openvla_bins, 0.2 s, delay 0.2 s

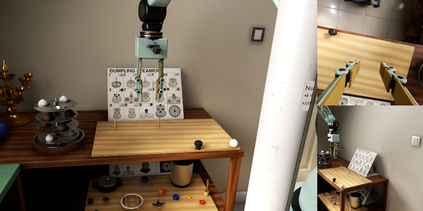R -40 -42 1103, -5 94 32, -98 2 -20, 60. Camera 546, 3 -95 -32

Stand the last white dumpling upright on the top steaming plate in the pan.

166 140 130 128 128 128 88
